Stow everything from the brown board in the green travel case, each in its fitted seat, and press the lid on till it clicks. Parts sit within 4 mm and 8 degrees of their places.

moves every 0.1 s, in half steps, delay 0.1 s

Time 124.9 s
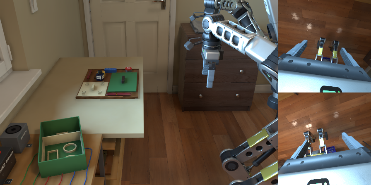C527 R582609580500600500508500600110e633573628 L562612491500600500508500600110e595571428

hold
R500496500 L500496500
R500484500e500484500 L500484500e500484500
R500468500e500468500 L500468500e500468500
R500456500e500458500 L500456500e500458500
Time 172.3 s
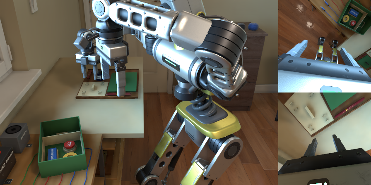C527 R435644572500600499594499465052e493589611 L479585425500600500457500590110e539543387

R508500610502496500500e555498512
R506502610502496500500
R506504612500494500500
R508508612
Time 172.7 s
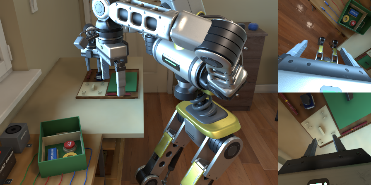C527 R436644596500600500595500468052e505588614 L479585425500600500457500590110e539543387

R508512608502496500500
R508520600502496500500e510504501
R505526590502496500500
R503530561
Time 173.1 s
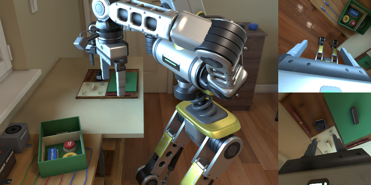C527 R438647619500600499596499471052e509588615 L479585425500600500457500590110e539543387

R501530533500498500500
R500520512
R499510504
hold
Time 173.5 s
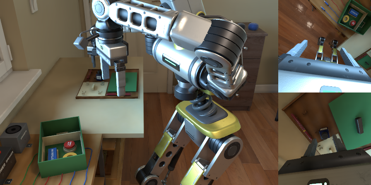C527 R438653626500600499596500472052e509588614 L479585425500600500457500590110e539543387

hold
R500500498
hold
hold
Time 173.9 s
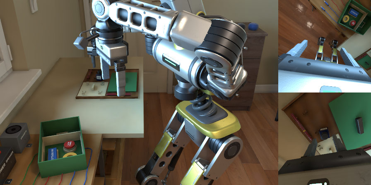C527 R438653626500600500596500472052e509588614 L479585425500600500457500590110e539543387

hold
R500524500
R500546498
R500554498
R500550498
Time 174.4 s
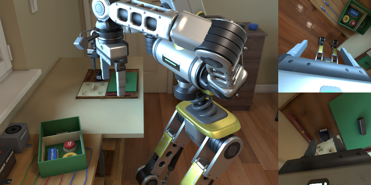C527 R438658625500600500596500472052e508588614 L479585425500600500457500590110e539543387

R500538500e494512501
R498524500e498510500
R498512500
R500504500
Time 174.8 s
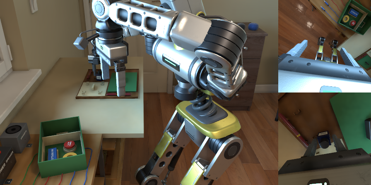C527 R438666625500600499596500472052e506590614 L479585425500600500457500590110e539543387

hold
R500500500502500500460
R500500500502500500460
R500500500500500500460
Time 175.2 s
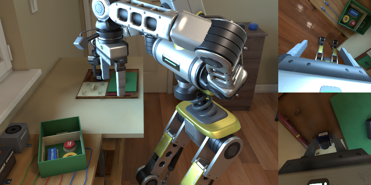C527 R438667625500600500596500472051e506590614 L479585425500600500457500590110e539543387

R500500500500500500490
R500500500500500500490
R500500500500500500490
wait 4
R500476500
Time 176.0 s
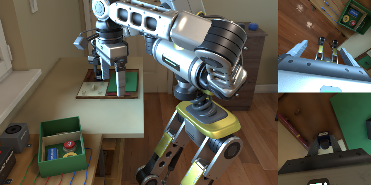C527 R438667625500600500596500472037e506590614 L479585425500600500457500590110e539543387

R499452496
R497430477500496500500
R494420455500492500500
R490428432500490500500
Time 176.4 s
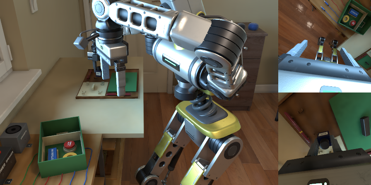C527 R438658623500600500596500473037e508588614 L479585425500600500457500590110e539543387

R486446413498490500500e494502499
R482466400498490500500e480510499
R482476398500490500500
R483486396500488500500
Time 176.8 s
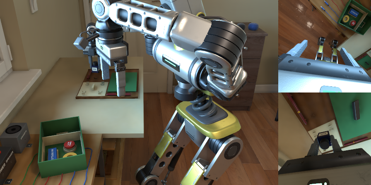C527 R435646606500600500598500481037e507589614 L479585425500600500457500590110e539543387

R483494394500488500500
R483496394498490500500
R483498394498490500500
R483500394500488500500
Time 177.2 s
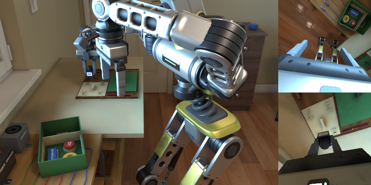C527 R431644583500600500599500489037e498588613 L479585425500600500457500590110e539543387

R483500394500488500500
R483500394498490500500
R483500394498490500500
R483500394500488500500
